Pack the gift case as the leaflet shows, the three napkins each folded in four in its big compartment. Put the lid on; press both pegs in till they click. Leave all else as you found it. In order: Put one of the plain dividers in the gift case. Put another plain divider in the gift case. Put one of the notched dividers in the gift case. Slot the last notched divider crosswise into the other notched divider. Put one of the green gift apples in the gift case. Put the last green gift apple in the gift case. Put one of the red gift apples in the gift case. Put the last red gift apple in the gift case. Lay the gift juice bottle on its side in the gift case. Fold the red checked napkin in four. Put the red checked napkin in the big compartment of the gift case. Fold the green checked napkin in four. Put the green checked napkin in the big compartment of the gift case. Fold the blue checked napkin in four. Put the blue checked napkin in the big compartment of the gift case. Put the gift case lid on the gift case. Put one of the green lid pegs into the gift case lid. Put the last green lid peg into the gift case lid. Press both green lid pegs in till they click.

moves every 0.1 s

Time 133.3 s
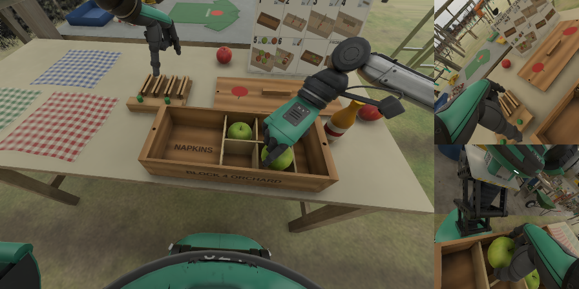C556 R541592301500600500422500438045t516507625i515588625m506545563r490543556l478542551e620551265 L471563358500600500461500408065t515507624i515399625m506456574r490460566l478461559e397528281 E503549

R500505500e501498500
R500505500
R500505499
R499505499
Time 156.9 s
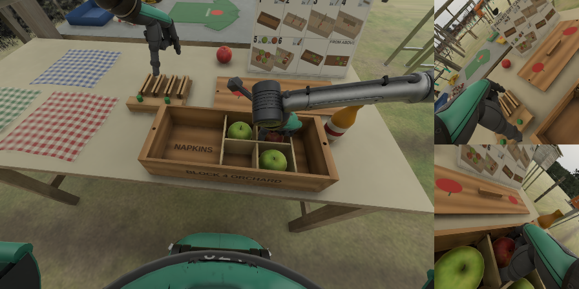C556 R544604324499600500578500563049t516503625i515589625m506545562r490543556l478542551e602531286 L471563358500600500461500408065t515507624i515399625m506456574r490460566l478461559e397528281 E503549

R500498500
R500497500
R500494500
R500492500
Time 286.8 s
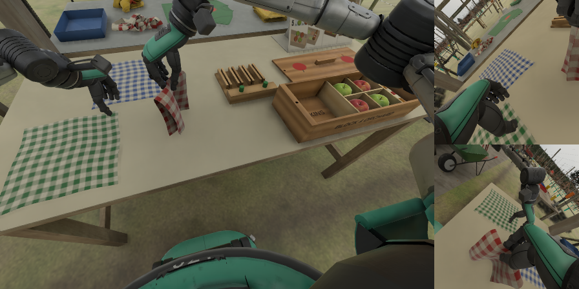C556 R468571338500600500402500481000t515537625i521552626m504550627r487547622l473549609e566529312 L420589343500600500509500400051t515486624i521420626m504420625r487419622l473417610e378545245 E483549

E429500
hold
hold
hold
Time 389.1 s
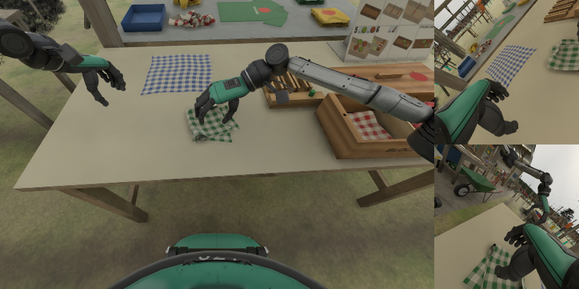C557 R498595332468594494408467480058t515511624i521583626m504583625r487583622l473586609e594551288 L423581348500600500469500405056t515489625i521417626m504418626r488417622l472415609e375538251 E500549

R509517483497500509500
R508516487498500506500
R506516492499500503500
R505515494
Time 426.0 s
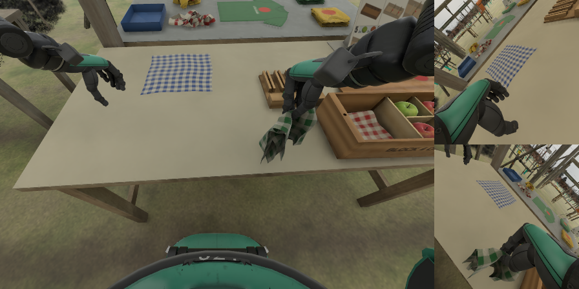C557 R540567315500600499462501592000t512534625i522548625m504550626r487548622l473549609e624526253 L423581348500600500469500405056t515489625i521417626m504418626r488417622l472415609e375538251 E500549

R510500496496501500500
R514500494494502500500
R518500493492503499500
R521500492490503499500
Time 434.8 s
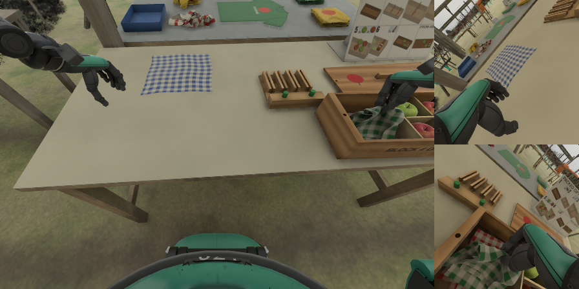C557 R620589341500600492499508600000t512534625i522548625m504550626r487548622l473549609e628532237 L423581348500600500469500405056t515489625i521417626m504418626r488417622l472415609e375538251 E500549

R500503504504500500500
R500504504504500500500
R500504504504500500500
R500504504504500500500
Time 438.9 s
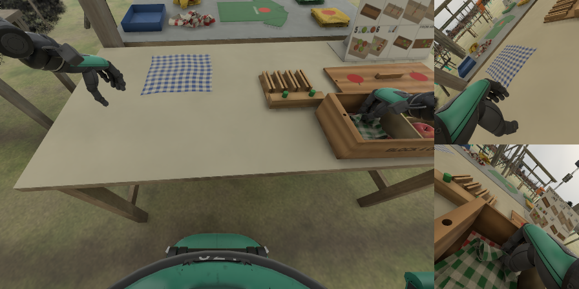C557 R621604349499598521498479598000t512534625i522548625m504550626r487548622l473549609e628534236 L423581348500600500469500405056t515489625i521417626m504418626r488417622l472415609e375538251 E500549

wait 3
Rt504514496i499496498m500498498r500502500l499503500
Rt503507499i499504500m500503499r500507500l499506500
Rt503502500i499511502m500506500r500509500l501507500
Ri500513502m500506500r501507499l500507500
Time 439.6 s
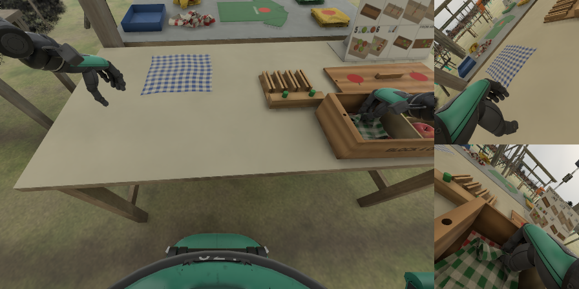C557 R621604349499598521498479598002t513535625i521551626m504554626r487554622l472554609e628534236 L423581348500600500469500405056t515489625i521417626m504418626r488417622l472415609e375538251 E500549

Rt503502499i500513500m500505499l500505500
Rm500502499
Rt501500500i500500498l500502500
Rt500497500i500499499m500504501r500503500l500503500
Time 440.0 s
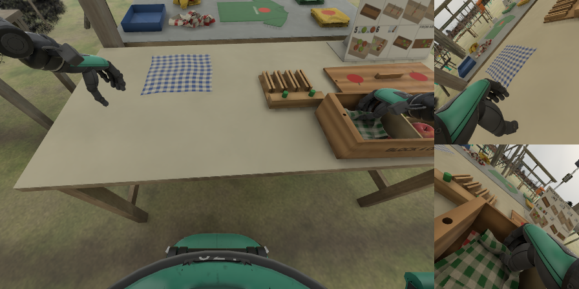C557 R621604349499598521498479598007t515537624i521562626m504556624r488558621l472559609e628534236 L423581348500600500469500405056t515489625i521417626m504418626r488417622l472415609e375538251 E500549

Rm500505501l500503500
R500499500t500497500m500506501
hold
Rt500496500i500503500m500509501r500503500l500503500
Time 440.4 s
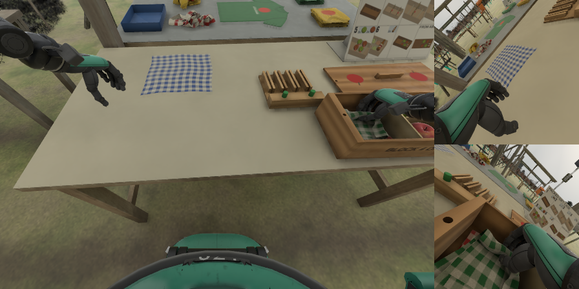C557 R622605348499598521498479598011t515534624i521560625m504559624r488560621l472562609e628534236 L423581348500600500469500405056t515489625i521417626m504418626r488417622l472415609e375538251 E500549

Rl500503500
Rt500498500m500509501
hold
Rt500497500i500503500m501510501r500503500l500503500
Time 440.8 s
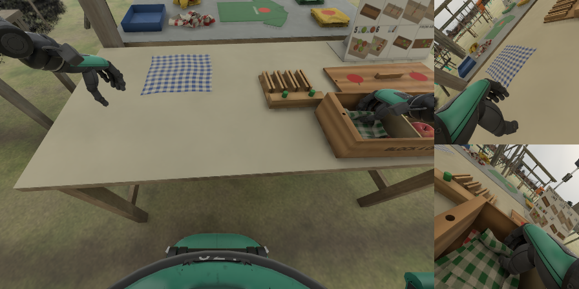C557 R622605348499598521498479598018t515531624i521563625m504563625r488563621l472565609e628534236 L423581348500600500469500405056t515489625i521417626m504418626r488417622l472415609e375538251 E500549

R499497502
Rm500509501
hold
Ri500501500r500501500l500501500
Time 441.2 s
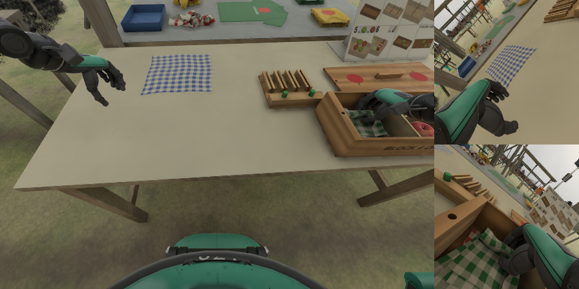C557 R622604348499598521498479598024t515528624i521566625m504569625r488566621l472568609e628534236 L423581348500600500469500405056t515489625i521417626m504418626r488417622l472415609e375538251 E500549

R499497501499499500500m500505501
R499495501t500499500m500504501
R499492501
R499490502l500501500
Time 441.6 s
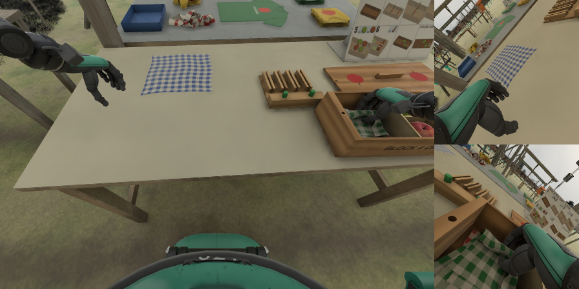C557 R622603348499598520498480598026t515527624i521566625m504570626r488567621l472568609e628534235 L423581348500600500469500405056t515489625i521417626m504418626r488417622l472415609e375538251 E500549

R500488502499500500500m500502500
R500487502m499501500
R499486501499500500500
R499487500498500499500m499500500
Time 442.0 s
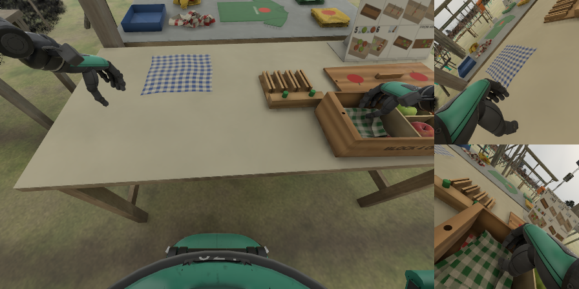C557 R621598348499598519498481598026t515527624i521566625m503570626r488567621l472569609e628533235 L423581348500600500469500405056t515489625i521417626m504418626r488417622l472415609e375538251 E500549

R500486500497500499500m500498500
R500484500497500500500m501497499
R500483499496500500500
R500483498496500500500t500498500i500502500m500499500r500502500l500501500
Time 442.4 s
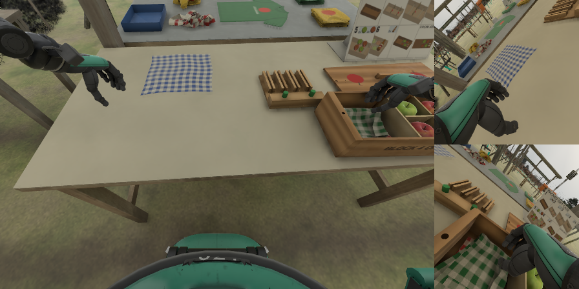C557 R622592348500599514498486599025t515527624i521566625m504568625r488567621l472569609e628533235 L423581348500600500469500405056t515489625i521417626m504418626r488417622l472415609e375538251 E500549

R499483498496500500500
R498483498496500500500t500498500i500502500m500501500r500502500l500502500
R495483496495500500500
R493483494495500500500t500498500i500502500m500502500r500502500l500502500
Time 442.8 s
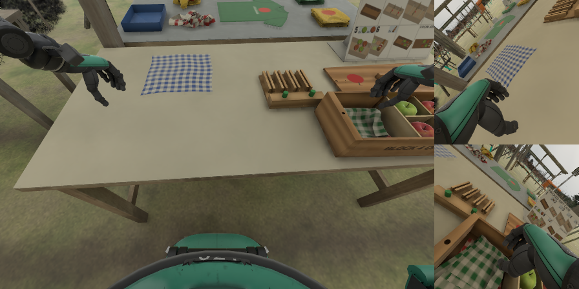C557 R620586346500600508498492600029t515525624i521569625m504568625r488569621l472571609e628532235 L423581348500600500469500405056t515489625i521417626m504418626r488417622l472415609e375538251 E500549

R491483493495500500500
R491483492495500500500i500501500
R491485493495500500500
R492487494496500500500
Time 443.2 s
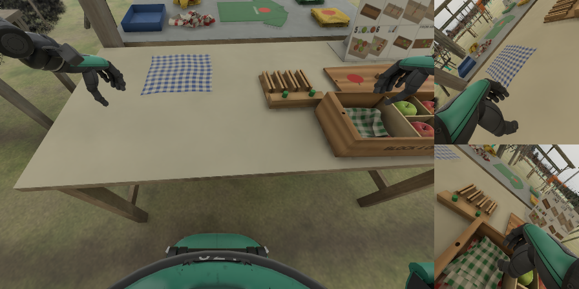C557 R617579343500600502498498600031t515524624i521570625m504569625r488571621l472572609e628531235 L423581348500600500469500405056t515489625i521417626m504418626r488417622l472415609e375538251 E500549

R494491496497500500500
R497494497
hold
hold
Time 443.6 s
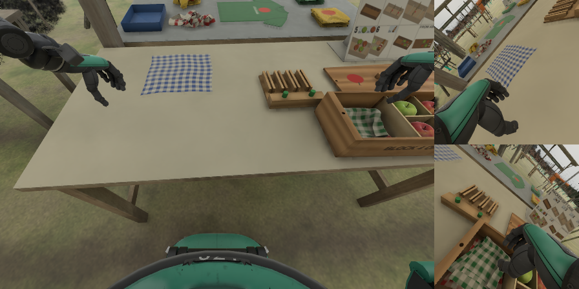C557 R616577342500600500498500600031t515524624i521570625m504569625r488571621l472572609e628531235 L423581348500600500469500405056t515489625i521417626m504418626r488417622l472415609e375538251 E500549

hold
hold
R499499500 B505503502
B513509504
B523515507
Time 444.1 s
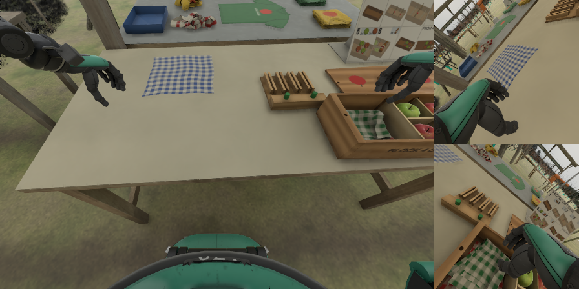C556 R614576343499600501499499600031t515524624i521570625m504569625r488571621l472572609e626530235 L422579351499600500469500405056t515489625i521417626m504418626r488417622l472415609e373537254 E500549

R497501504 B530520509
B535524512
B538526513
B539526513
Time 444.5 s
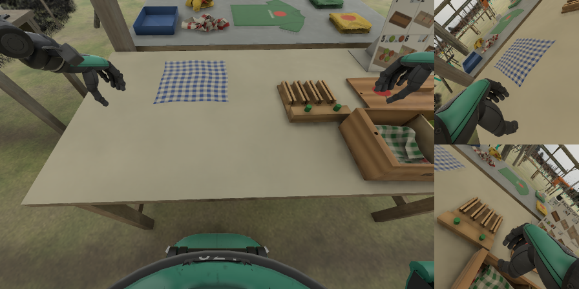C557 R617578344500600500496500600031t515524624i521570625m504569625r488571621l472572609e633532234 L424582347500600500471500404056t515489625i521417626m504418626r488417622l472415609e380539247 E500549

B537525512
B533523510
B527518509
B519512506
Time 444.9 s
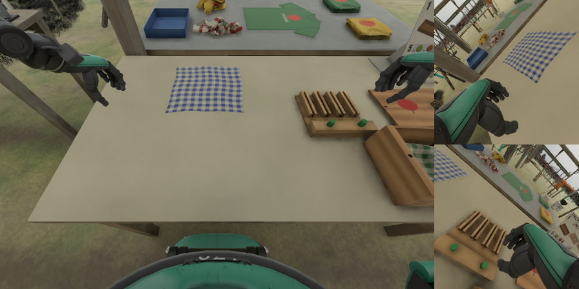C556 R615576343500600500498500600031t515524624i521570625m504569625r488571621l472572609e628530234 L422580350500600499469499405056t515489625i521417626m504418626r488417622l472415609e375537252 E500549

R502499497500500500500 B510506504
hold
hold
hold
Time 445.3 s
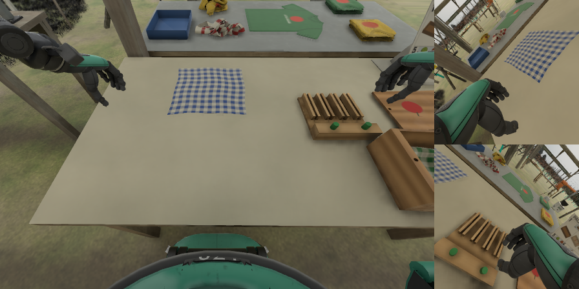C557 R616577342500600500498500600031t515524624i521570625m504570625r488571621l472572609e628531235 L424581349500600500469500405056t515489625i521417626m504418626r488417622l472415609e375539253 E500549

hold
hold
R496500502t500499500i500501500m500502500r500501500l501502500 L501500502t500501500m500499500
R491500504t500497500i500502500m500503500r500502500l501503500 L503500503i500499500r500499500l500499500
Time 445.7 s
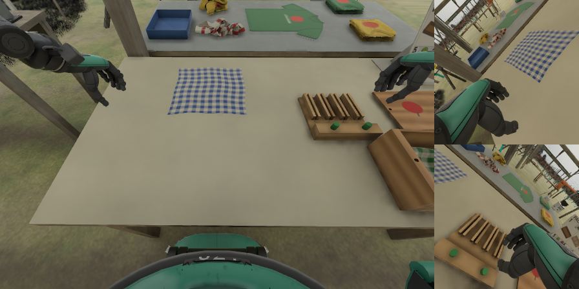C557 R615577342500600500498500600033t515523624i521571625m504571625r488571621l473573609e628531235 L424581350500600500469500405057t515489625i521417626m504417626r488417622l472415609e375539253 E500549

R482501507i500502500 L506500506500499500500
R474502511i500503500m500502500r500503500l500502500 L508501509500498500500
R466502515t501498500m500502500 L510502512500498500500
R462503517t501497500i500503500m500503500r500503500l500503500 L511502514500498500500t500501500m500499500
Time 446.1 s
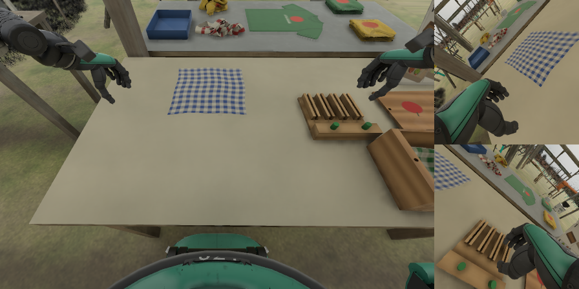C557 R604578347500600499498501600039t515520624i521574625m504574625r488574621l473576609e627531240 L427582354500600499471499404058t515489625i521417626m504417626r488416622l472414609e377540257 E500549

R460503518m500502500l500502500 L511502514500497500500
R460503517t500497500i500502500m500502500r500502500l500503500 L511502514501497500500i500499500r500499500
R460502517 L512502514501497500500
R459502517t500498500i500502500m500502500r500502500l500502500 L512502514l500499500
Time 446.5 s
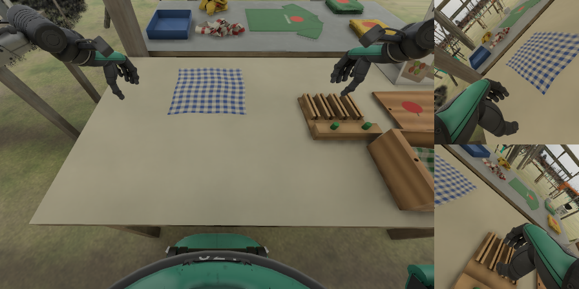C557 R588579354500600499498501600044t515517624i521576625m504576625r488577621l473579609e625532252 L432583359500600500475500403059t515490625i521416626m504416626r488415622l472414609e380543263 E500549

R459503518m500502500e489498529 L512502514500498500500
R460504518t500498500i500503500m500503500r500503500l500502500 L512503515500497500500t500501500m500499500
R460503518t500498500l500502500 L512503515500497500500
R461505518t500497500i500502500m500502500r500502500l500502500 L513503516501497500500i500499500r500499500
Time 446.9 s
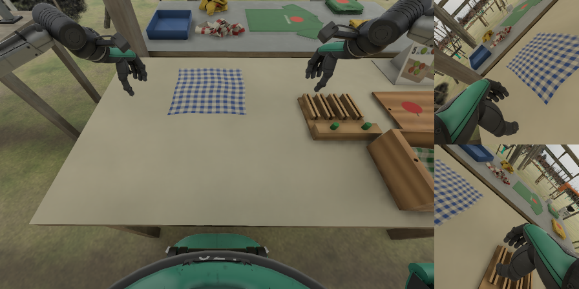C557 R572581362500600499498501600049t515515624i521579625m504579626r488580621l473581609e620532264 L437584365500600499478499402060t515491625i521416626m504415626r488415622l472413609e385545270 E500549

R462506520i500502500m500502500r500502500l500502500 L515504517501497501500
R464508522t500497500i500502500m500502500r500502500l500503500 L516506519500496501500t500501500m500499500l501499500
R465510523i500502500m500502500r500502500 L518508520500496500500
R466511523501501500500t500498500i500502500m500502500r500502500l500502500e475501529 L519509521500496500500i500499500r500499500l500499500
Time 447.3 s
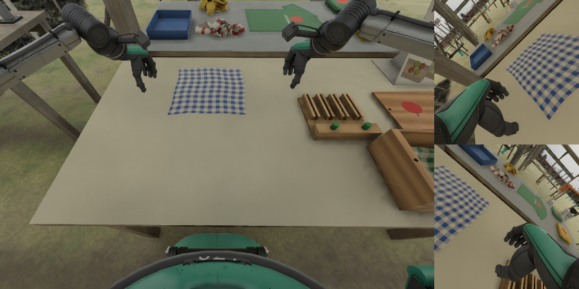C557 R558585371500600499498501600054t515512624i521581625m504581626r488582621l472584609e611533277 L443587373500600499483499401062t515491625i521415626m504415626r488414622l473412609e391547278 E500549

R466511523t500498500i500503500m500502500r500503500l500502500 L519509522501496500500
R466510523t500498500i500502500m500502500 L519509522501496500500t500501500m500499500
R466510523t500497500i500503500m500503500r500503500l500502500 L518508522501496500500e523501519
R466511523i500502500 L519509521500496500500t500501500i500499500r500499500e524500518
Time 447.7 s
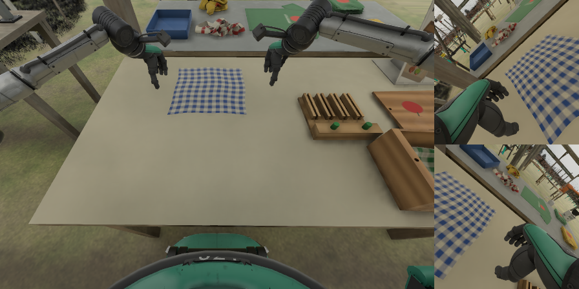C557 R545589380500600499499501600060t515510624i521584625m504584625r487585621l472587609e599534288 L451590382500600499489500401063t515492625i521414626m504414626r488414622l472411609e400549286 E500549

R466511523t500497500i500503500m500503500r500502500l500502500 L519508521501496500500
R466512523501501500500l500502500 L519510521501496500500
R468511522r500501500 L517509520501496500500
R472512520 L515510518500496500500
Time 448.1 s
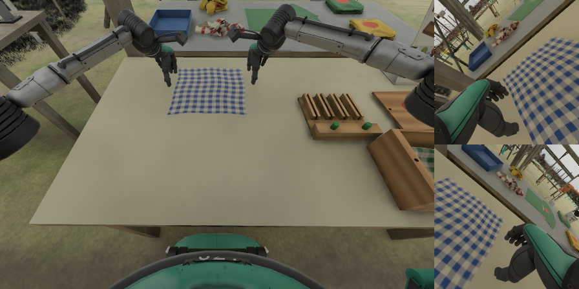C557 R531594389500600500500500600064t515507624i521587625m504587625r487587621l472589609e584537296 L458594390500600500494500400064t515492625i521414626m504414626r488413622l472411609e411550292 E500549

R478512515 L512510514500497500500
R482513512 L510511510501497500500
R487514508 L507512507
R490515506 L505513505500498501500
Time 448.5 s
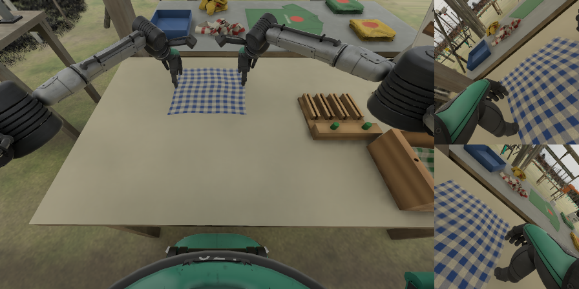C557 R525600394500600500500500600065t515507624i521587625m504587625r487587621l472589609e574540300 L462599394501600500498500400064t515492625i521413626m504414626r488413622l472411609e418551295 E500549

R493513505 L503512504
R493512504 L503510503500499500500
R496509503 L502507502501499500500
R497505502 L501504501
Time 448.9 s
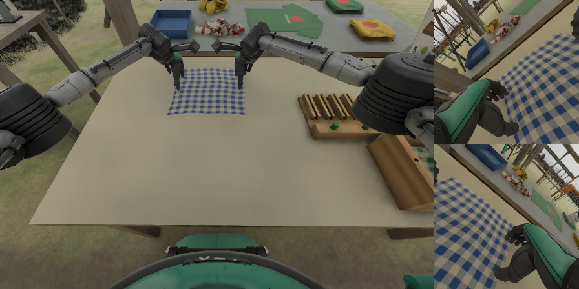C557 R522604396500600500500500600065t515507624i521587625m504587625r487587621l472589609e569543300 L463603396500600500499500400064t515492625i521413626m504414626r488413622l472411609e422552296 E500549

hold
R499500500
hold
hold
L500500500
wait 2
R501499499
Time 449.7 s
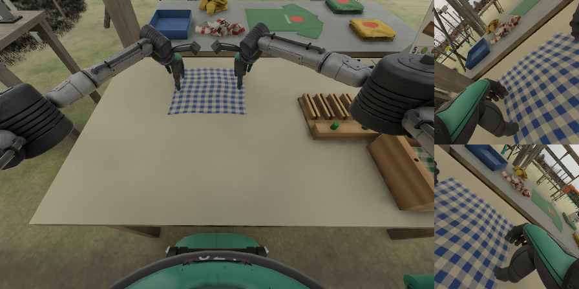C557 R522605396500600500500500600065t515507624i521587625m504587625r487587621l472589609e568543301 L463603396500600500499500400064t515492625i521414626m504414626r488413622l472411609e422552296 E500549

hold
R500499499
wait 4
R500501499 L500501499
R501503499 L500502499
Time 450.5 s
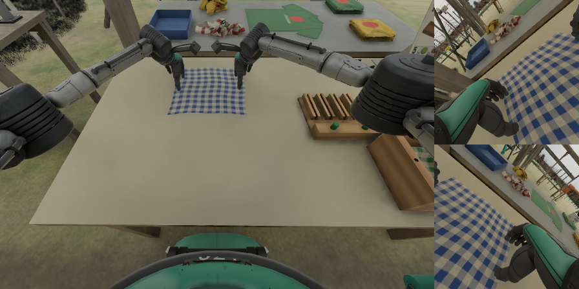C557 R522605395500600500500500600065t515507624i521587625m504587625r487587621l472589609e569543300 L463604396500600500499500400064t515492625i521413626m504414626r488413622l472411609e422552296 E500549

R501504499e500498501 L500504499
R501505500 L500505500
R500505500 L500506500500499499500
R500506499 L500506500
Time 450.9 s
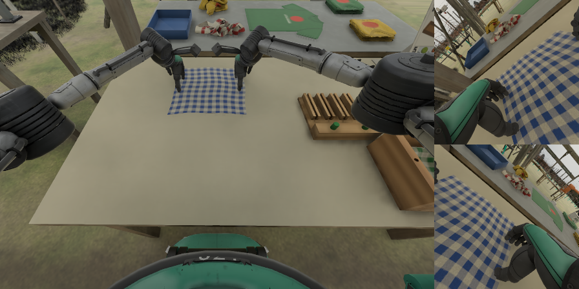C557 R523607395500600500500500600065t515507624i521587625m504587625r487587621l472589609e568543300 L463605396500600500500500400064t515492625i521413626m504414626r488413622l472411609e422553296 E500549

R500506499 L501506499
R500506499499500500500 L501505499
R500505499 L500504499
R500503499 L500503500
